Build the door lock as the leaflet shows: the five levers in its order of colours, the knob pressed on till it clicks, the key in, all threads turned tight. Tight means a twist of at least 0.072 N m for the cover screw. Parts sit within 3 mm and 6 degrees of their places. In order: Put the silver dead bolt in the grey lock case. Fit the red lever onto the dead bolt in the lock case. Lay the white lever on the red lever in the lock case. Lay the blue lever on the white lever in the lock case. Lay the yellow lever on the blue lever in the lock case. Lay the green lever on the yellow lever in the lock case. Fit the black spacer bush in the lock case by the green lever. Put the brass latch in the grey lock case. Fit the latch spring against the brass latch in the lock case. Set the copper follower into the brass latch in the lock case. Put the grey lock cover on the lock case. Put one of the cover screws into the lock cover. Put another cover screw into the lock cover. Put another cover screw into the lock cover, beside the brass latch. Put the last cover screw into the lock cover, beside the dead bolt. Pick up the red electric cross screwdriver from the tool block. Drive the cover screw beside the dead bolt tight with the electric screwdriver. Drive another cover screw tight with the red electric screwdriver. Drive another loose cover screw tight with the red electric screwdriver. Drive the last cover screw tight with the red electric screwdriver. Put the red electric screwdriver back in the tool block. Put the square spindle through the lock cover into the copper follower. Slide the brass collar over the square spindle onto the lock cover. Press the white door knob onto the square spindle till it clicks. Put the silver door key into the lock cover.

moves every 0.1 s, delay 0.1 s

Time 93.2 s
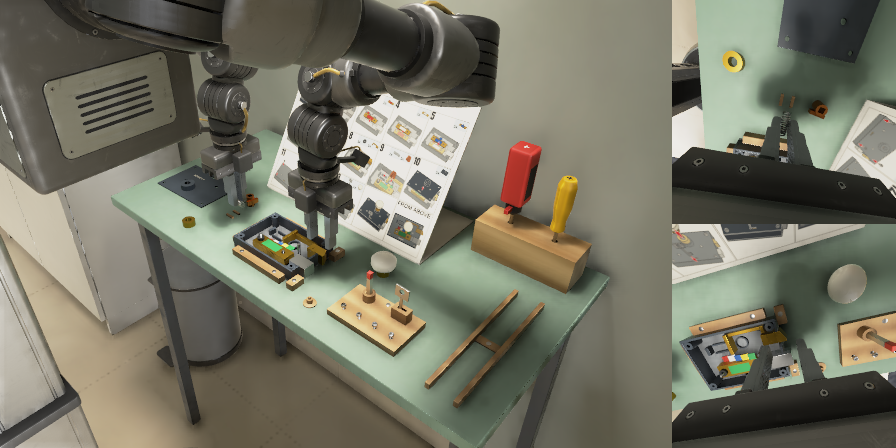C535 R494648453501600501573500432034e537556419 L451652492501600500568500573011e413552531

R528481452500502500500e534478464 L537494470500499501500
R532484445499502501495 L537501469
R533491440499503501500 L532508472
R533498442499503501500 L525511479
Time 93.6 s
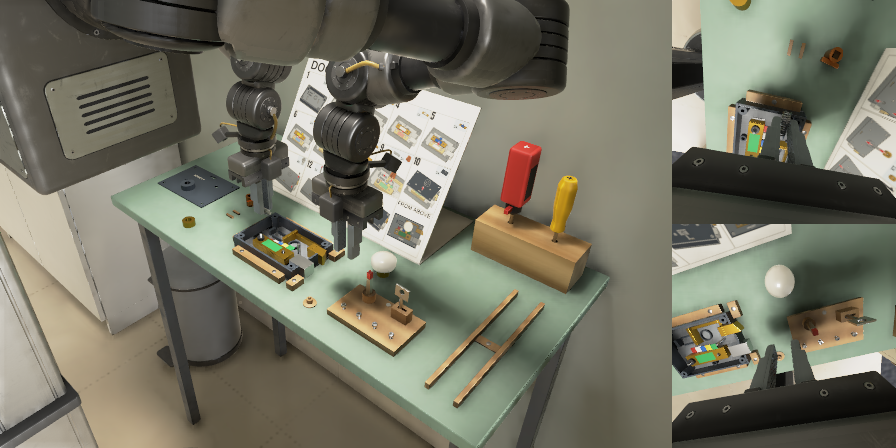C535 R506640433500600501571501430020e551547405 L466651480500600500567501574011e428552521

R530510447499502500500 L517510486500500499500e515506483
R525519455499502500500 L510507492e509504489
R519528464 L504504497e504501495
R515530475500501500500
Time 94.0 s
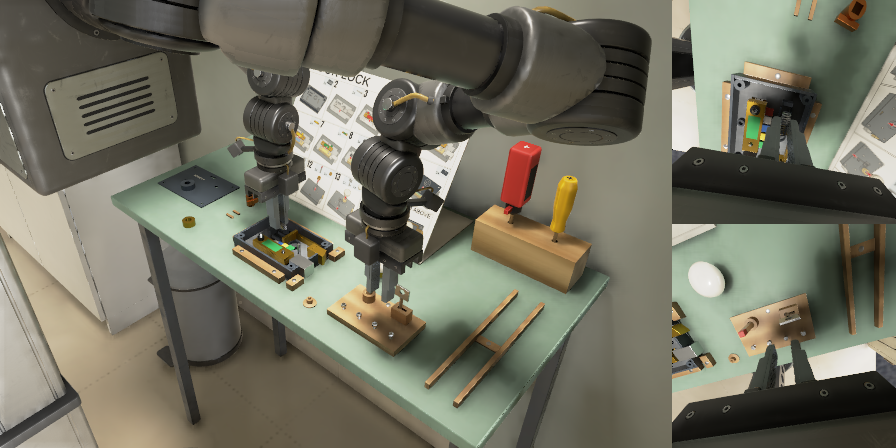C535 R518646412500600500569500427020e559547379 L473654474500600500567500574011e436555513

R509525485500501500500
R504516492
R501508497
hold
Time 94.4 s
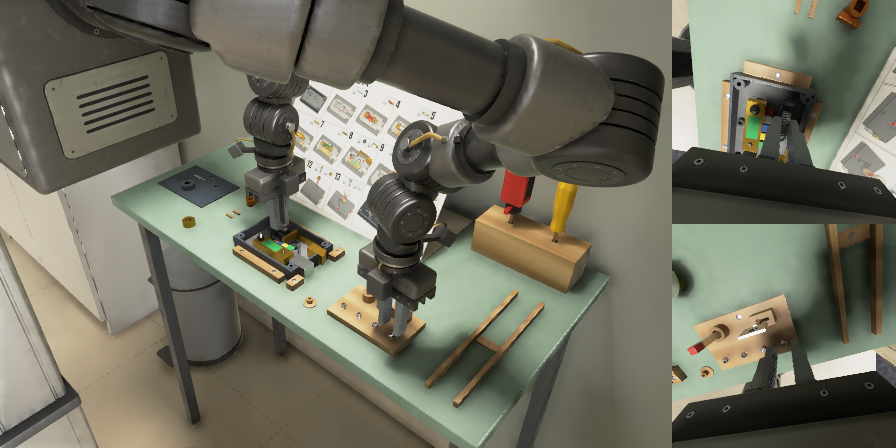C535 R522655406500600500568500427020e559552368 L473655475500600500567500574011e436555513

hold
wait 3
R499499501
hold
hold
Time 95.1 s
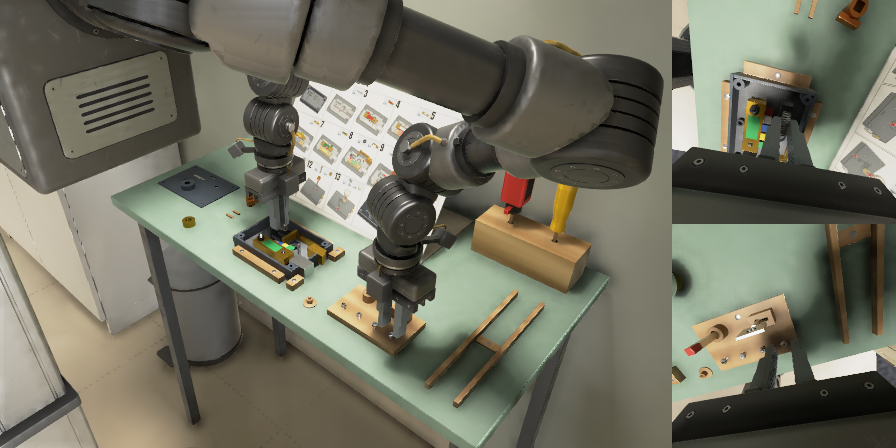C535 R521655406500600500568500427020e559553368 L473655475500600500567500574011e436555513

hold
L500502500
L500504500
L500506500
L500506500
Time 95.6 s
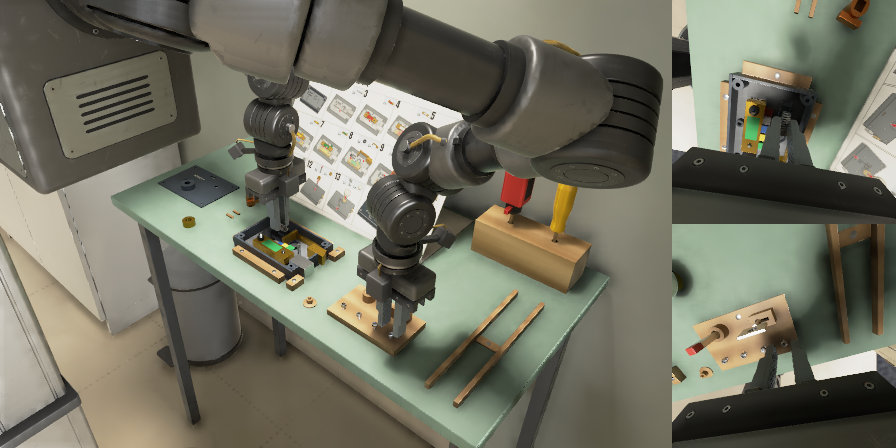C535 R521655406500600500568500427020e559553368 L473655475500600500567500574011e436555513

L500505500
L500503499
L500502499
L500503500
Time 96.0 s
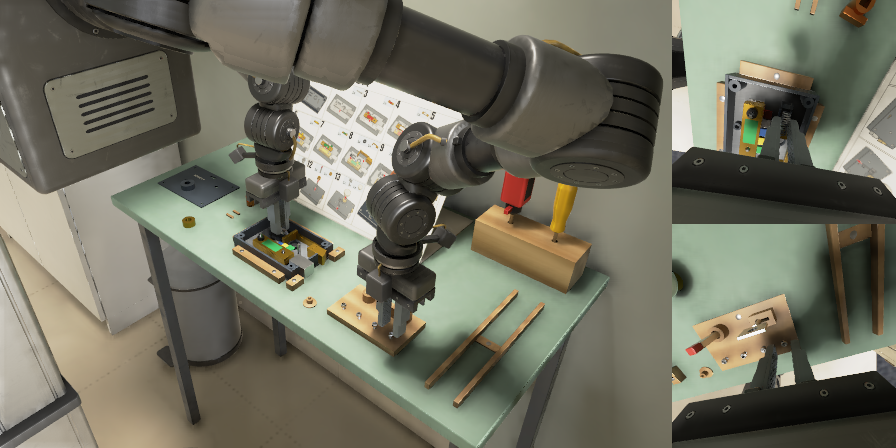C535 R521655406500600500568500427020e559553368 L473658475500600500567500574011e436557512

L500505500
L500507500
L500506500
hold
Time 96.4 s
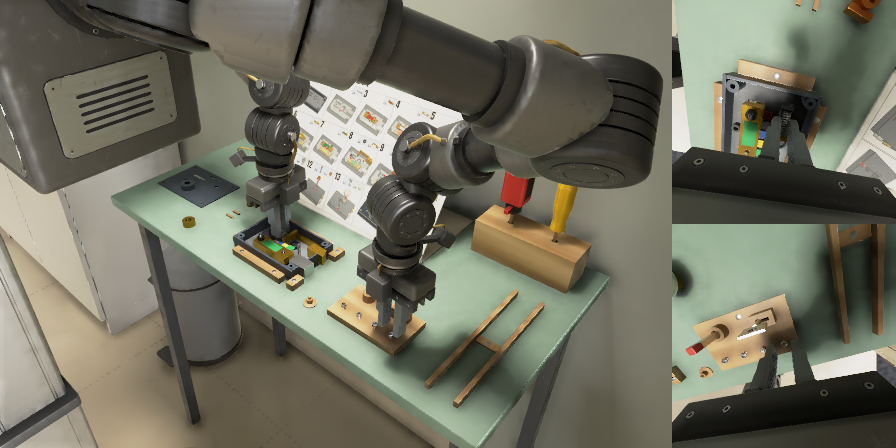C535 R521655406500600500568500427020e559553368 L473660474500600500567500574011e436558511

hold
hold
L500500500500499500510
L500500500500499500503
hold
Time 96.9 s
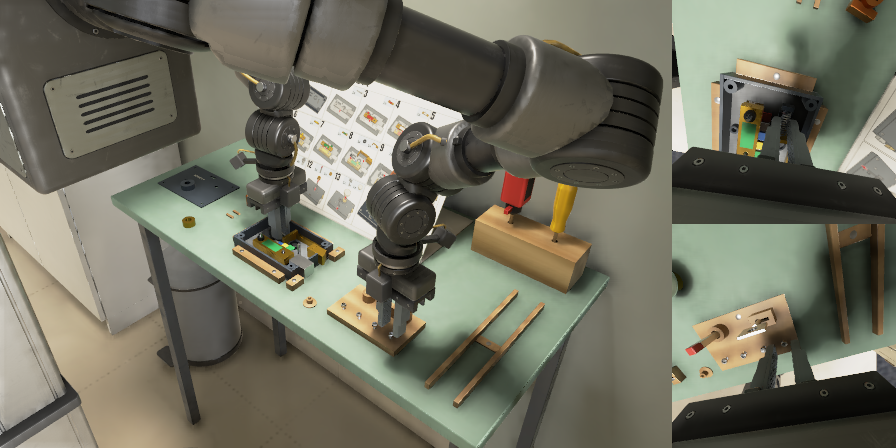C535 R521655406500600500568500427020e559553368 L473660475500600500567500575011e435559511

hold
hold
L499500500
hold
hold
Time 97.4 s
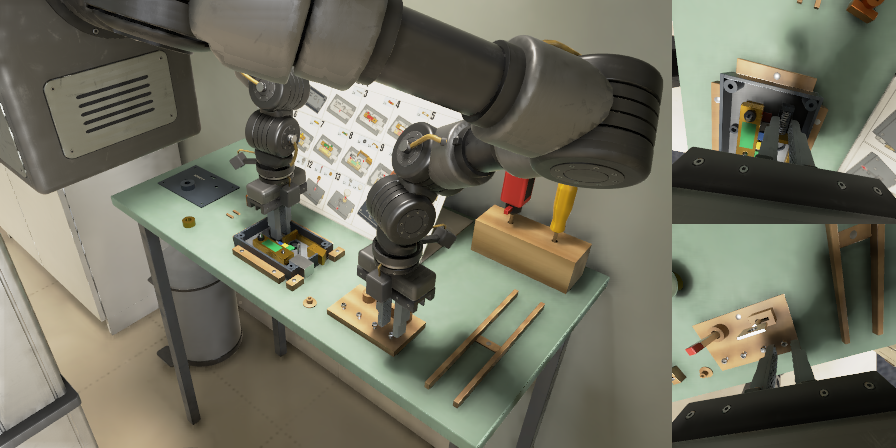C535 R521655406500600500568500427020e559553368 L473660475500600500567500575014e435559511

hold
L500497500
L500494500
L499489502
L497485505500501500505
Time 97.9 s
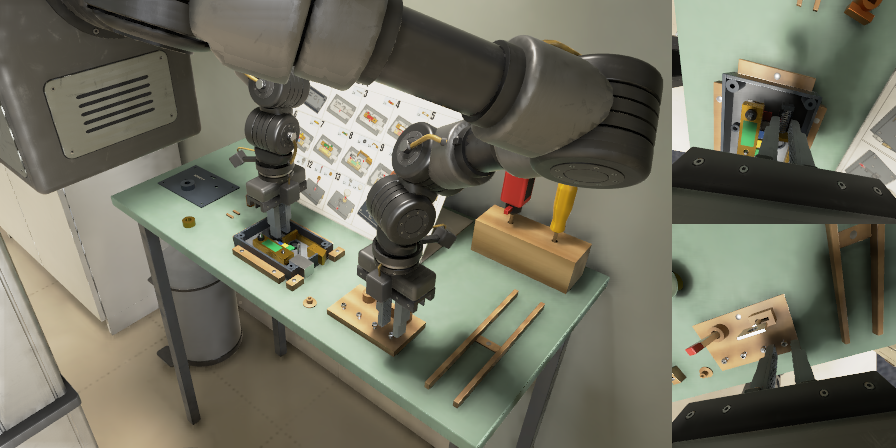C535 R521655406500600500568500427020e559553368 L473659475500600500567500575014e435558511

L493483512
L488485521500500500505
L481489531
L476493540500500500504e473486528
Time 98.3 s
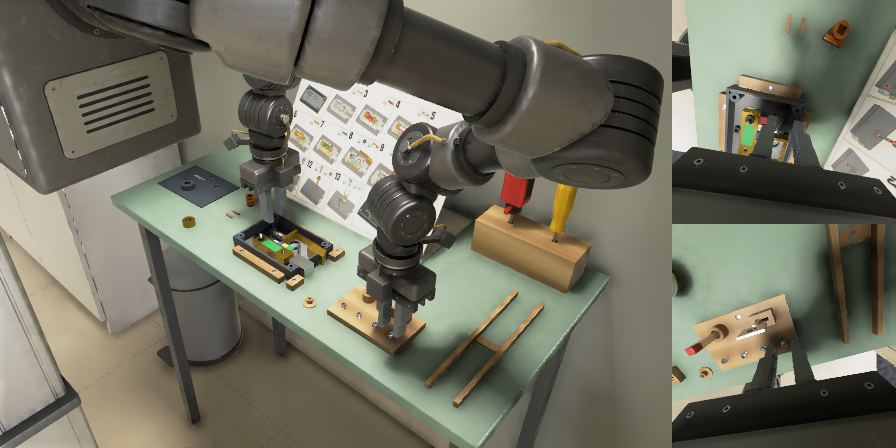C535 R521655406500600500568500427020e559553368 L468652483501600500567500574023e429552520

L473499544
L474503545
L477507539
R500500500 L481508531
